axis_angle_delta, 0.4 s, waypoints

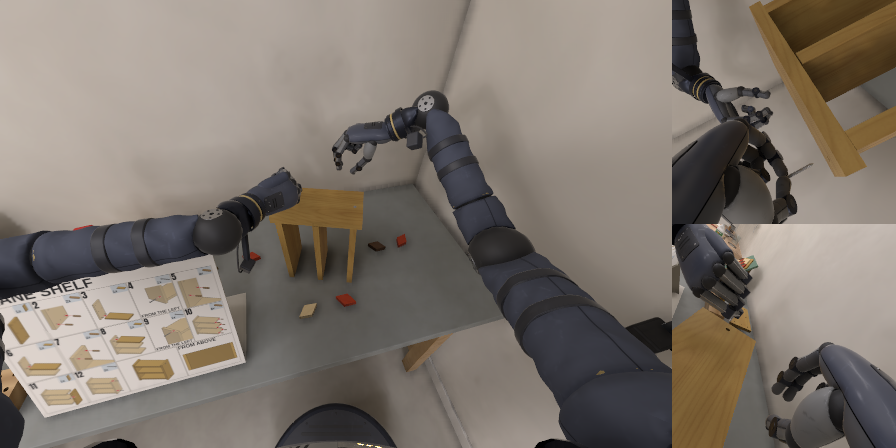R 658 -29 318, 7 33 -94, 19 92 34, 21, tips 15 29 124, 23 64 126, 6 65 125, -10 40 66, -22 39 60. L 586 133 317, 94 24 -25, -25 97 0, 0, tips 17 -39 106, 19 -54 107, 7 -44 68, -10 -42 61, -22 -40 55. Base. Head 0 47. Camera 130 0 669, 68 0 -73, 0 -100 0

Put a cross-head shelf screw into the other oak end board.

right position: 0.0 0.0 0.0; thumb: 0.0 0.0 0.0; index: 0.0 0.0 0.0; middle: 0.0 0.0 0.0; ring: 0.0 0.0 0.0; little: 0.0 0.0 0.0
left position: 0.4 0.0 -0.9; gripper: 0.0; thumb: 0.0 -0.1 0.0; index: 0.0 0.1 -0.1; middle: 0.0 0.0 0.0; ring: 0.0 0.0 0.0; little: 0.0 0.0 0.0
base: 0.0 0.0 0.0
